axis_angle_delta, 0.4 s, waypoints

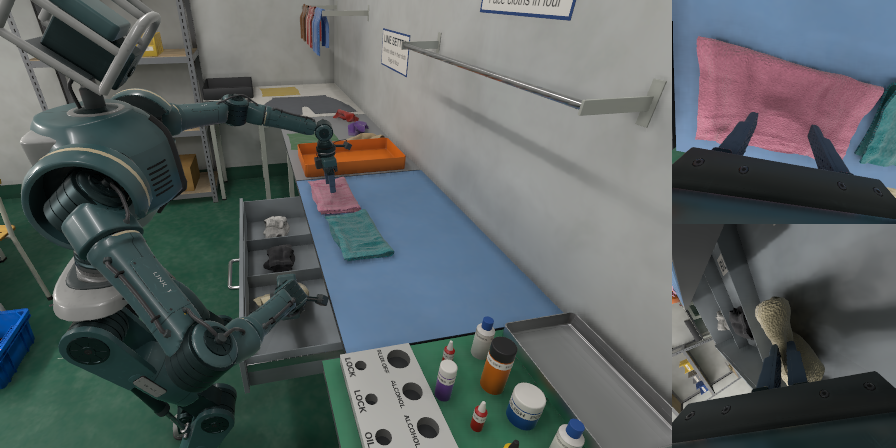R 368 -35 739, -1 75 -67, -2 -67 -75, 9. L 588 415 852, 10 -1 -99, 0 -100 1, 70. Base. Camera 327 -861 1472, 18 83 -52, 98 -22 0

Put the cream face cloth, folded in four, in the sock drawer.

right position: 0.0 -2.6 -2.4; rotation: -1.00 0.03 -0.04 1.9; gripper: 0.7
left position: 0.0 0.0 0.0
